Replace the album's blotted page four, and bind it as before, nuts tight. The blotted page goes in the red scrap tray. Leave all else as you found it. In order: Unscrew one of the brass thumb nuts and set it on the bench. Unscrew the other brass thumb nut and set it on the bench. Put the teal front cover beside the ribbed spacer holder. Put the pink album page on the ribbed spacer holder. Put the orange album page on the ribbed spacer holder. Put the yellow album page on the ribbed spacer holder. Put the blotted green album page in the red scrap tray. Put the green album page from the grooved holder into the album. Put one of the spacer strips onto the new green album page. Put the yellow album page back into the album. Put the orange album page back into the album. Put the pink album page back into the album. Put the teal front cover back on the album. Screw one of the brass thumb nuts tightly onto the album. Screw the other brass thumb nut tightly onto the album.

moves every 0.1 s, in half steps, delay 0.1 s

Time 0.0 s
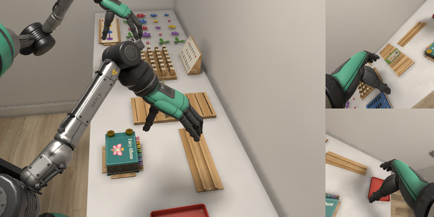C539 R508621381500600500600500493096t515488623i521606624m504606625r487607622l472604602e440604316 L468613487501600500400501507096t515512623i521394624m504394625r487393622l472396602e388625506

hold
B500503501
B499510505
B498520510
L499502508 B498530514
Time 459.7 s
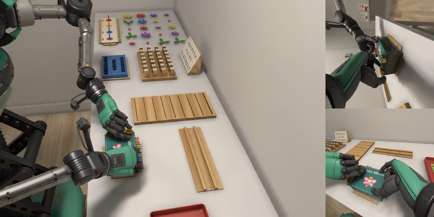C539 R473667402485574566597499522038t518510625i516583625m506544572r490541565l478539558e391615314 L476668430577564495499509600023t515479624i515426625m507456569r490458561l479460555e422608533

L499496491502460501500m500501503r500499503
L500498489500452500500m500500502r500500502l501500503
L501500492500450500500e523530442
L503500492500448500500
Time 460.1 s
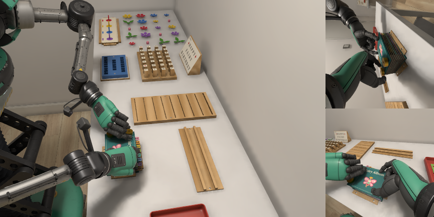C539 R473667402485574566597499522038t518510625i516583625m506544572r490541565l478539558e391615314 L476667429575564517471509595021t515478624i515428625m506457574r490459565l479461559e426614523

L503500492500450500500l500500501
L505502493502454501500
L504504495503462499500t500498500i500502500
L501504496501478498500t500493500i500507500
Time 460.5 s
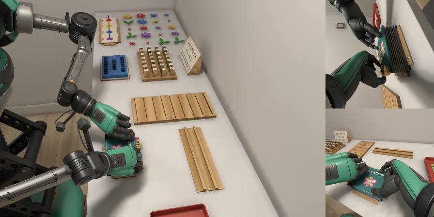C539 R473667402485574566597499522038t518510625i516583625m506544572r490541565l478539558e391615314 L477668429564565542440508579021t515478624i515428625m506456574r490459566l479461560e429620510

Lt500489500i501511500
Lt500490500i501512500
Lt500500499i501504500
Lt501491497i502509496m500500498r500500499l500500498
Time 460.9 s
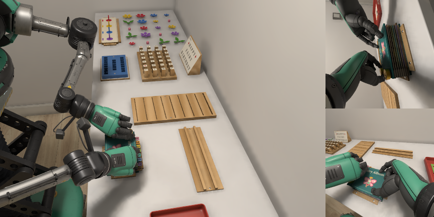C539 R473667402485574566597499522038t517510625i516583625m506544572r490541565l478539558e391615314 L477668429562564546435509575012t515472625i515435626m506456574r490459566l479461560e429621508

Lt502480493i504519492m500500497r500500497
Lt502473490i504525489l501500497
Lm500500497r500500497
Lt503472490i505525490m500500497r500500497l501499497
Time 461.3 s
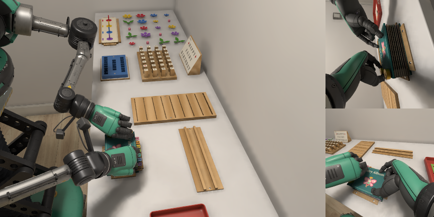C539 R473667402485574566597499523038t517510625i516583625m506544572r490541565l478539558e391615314 L477668429562564546435509575009t516471624i515437624m506456572r490459563l479461558e429621508

Lt503473490m500500497
Lm500500497r500500497l500500498
Lm500500497r500500497l500500498
hold
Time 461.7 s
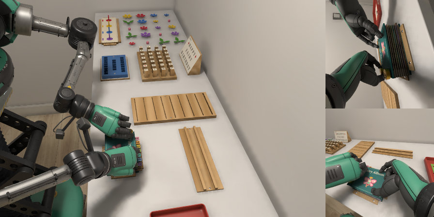C539 R473667402485574566597499522038t518510625i516583625m506544572r490541565l478539558e391615314 L477668429562564546435509575009t515471624i515438625m506456568r490459560l479460554e429621508

Lm500500497r500499498l500499498
L501502498501502503500
L500502500499512502500
L499502502500526500500m500499498r499499499l500499499e496480537
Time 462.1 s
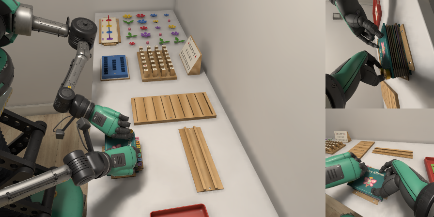C539 R473667402485574566597499522038t517510625i516583625m506544572r490541565l478539558e391615314 L477668428562564545436508576009t516471624i515438625m506456564r490459557l479459552e429621509

L499502504500532500500
L499502504499532502500
L499502504499532502500t502476491i504522491r500499499
L499502504500532500500t503473490i505525490
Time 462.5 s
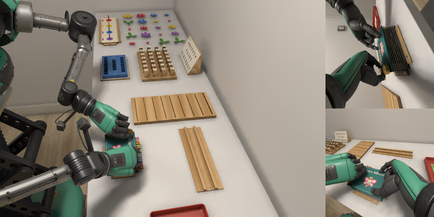C539 R473667402485574566597499522038t517510625i516583625m506544572r490541565l478539558e391615314 L477668429571564530454509588009t516470624i515438625m506455563r490458557l478459551e427616519

L499502504500532500500i505525489
L499502504499532502500
L499502504499532502500t502474490e489474536
L499502504500532500500
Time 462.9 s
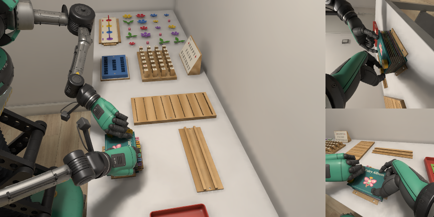C539 R473667402485574566597499522038t517510625i516583625m506544572r490541565l478539558e391615314 L476668429576564513476508597009t516469624i515437625m506455563r490457556l478459551e425612527

L501502504500532500500
L501502503499530502500
L501502503499520502500
L500502500
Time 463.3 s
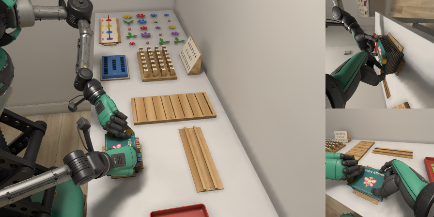C539 R473667402485574566597499522038t517510625i516583625m506544572r490541565l478539558e391615314 L476668430577564497497508600008t517469623i515437625m506455563r490457556l478459551e423608532

L501502498500502500500
hold
Lt501481493i504520492
Lt500493498i501507498
Lt500501500i500499500
hold
Lt500502500i500498500
Lt500502500i500498500
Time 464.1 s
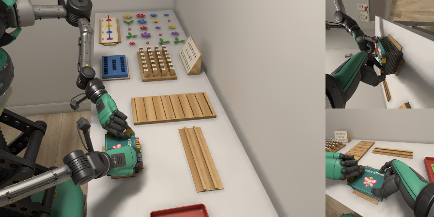C539 R473667402485574566597499522038t517510625i516583625m506544572r490541565l478539558e391615314 L476668430577564496499509600012t517472624i515435625m506455563r490457556l478459551e423608533

Lt500505500i500494500m500500502r500501501l500501501
Lt499506500i500493500m500499504r500501504l500501504
Lt499504501i500493501m500500506l500501503
Li500495501m500500506r500501507l501501506
L500500500500496500500i500496500m500501505
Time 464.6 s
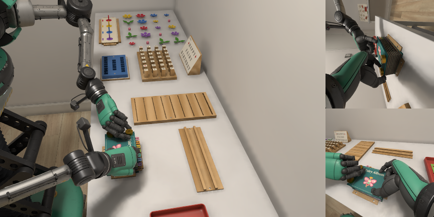C539 R473667402485574566597499522038t517510625i516583625m506544572r490541565l478539558e391615314 L476668429577564495499509600021t516478624i515428625m506455568r490458560l478460554e423608532

L501498496500480500500t499500500r500501505l501501504
L503496492500462500500i500499500m500500502r500500502e517522464
L503498491500452500500i500503500m500501503
L503500492502450501500r500500501
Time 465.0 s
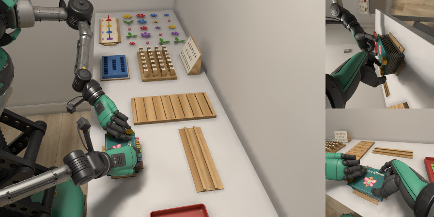C539 R473667402485574566597499522038t517510625i516583625m506544572r490541565l478539558e391615314 L476668429576564506484509598022t515478624i515425625m506455571r490460565l479461559e424611529

L503500492502448501500
L503500492500450500500
L503500492501454498500i500501500e513524433
L502502494503462499500t500498500i500502500e511516440
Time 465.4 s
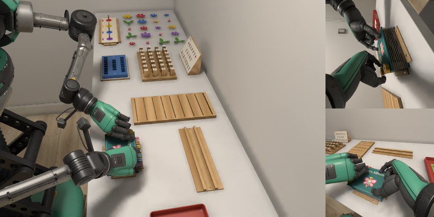C539 R473667402485574566597499522038t517510625i516583625m506544572r490541565l478539558e391615314 L477668429567565536446509584020t515478624i515428625m506457574r490460566l479461559e429619512

L501502496502478501500t500492500i500508500
L500502500500492500500t500489500i500512500
Lt500489500i501512500
L502502501t500496499i501505499
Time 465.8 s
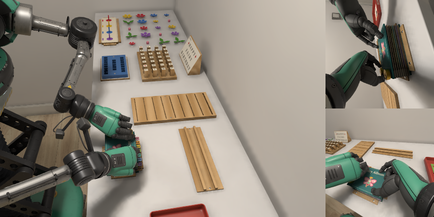C539 R473667402485574566597499522038t518510625i516583625m506544572r490541565l478539558e391615314 L476668428562564546435509575011t515471625i515434626m507457574r490460566l479461559e429620508

Lt501486495i502514495m500500498r500500497l500500498
Lt502476490i504524489m500500497
Lt503473489i505525489r500500497l501500497
Lt503470488i505527488m500500497r500500497
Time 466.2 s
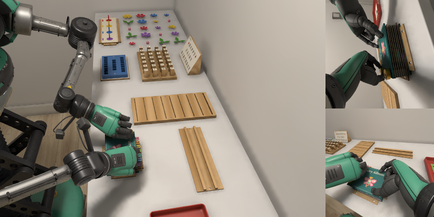C539 R473667402485574566597499522038t518511625i516583625m506544572r490541565l478539558e391615314 L477668429562564546435509575008t516470624i516437625m507456572r490460563l479461557e430620508

Lm500500497r500500497l501499498
Lt500471488m500500497r500500497l500500498
Lm500500497r500500497l500500498
hold
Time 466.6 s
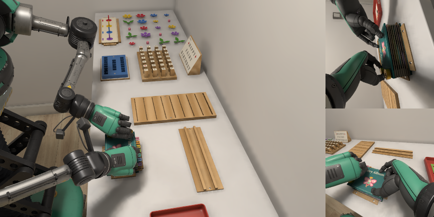C539 R473667402485574566597499522038t518511625i516583625m506544572r490541565l478539558e391615314 L477667429562564546435509575008t516469624i517438625m507456568r490460560l479461554e430620508

Lm500500497r500499497l500499498
hold
L501504498501504503500i504526489m500500497l500499498
L500504500499514502500
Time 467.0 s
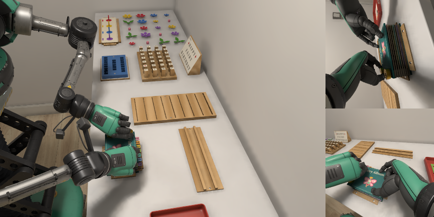C539 R473667402485574566597499522038t518511625i516583625m506544572r490541565l478539558e391615314 L477668429562564546435509576007t516469624i515438625m507456565r490459557l479460552e430620508

L499502502500526500500t503471488m500499498r499499499l500499499
L499502504500532500500
L499502504500534500500
L499502502499532502500t502472489i505528488r500498499
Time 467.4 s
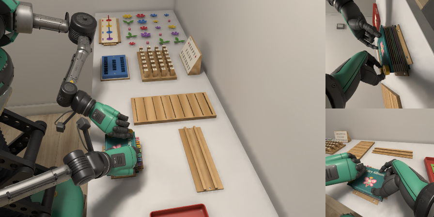C539 R473667402485574566597499522038t518511625i516583625m506544572r490541565l478539558e391615314 L476668429569564535449509586007t516468624i515436625m507455563r490458556l478459551e428619514

L499502502499530502500e492478540
L498502499500522500500
hold
L499504497
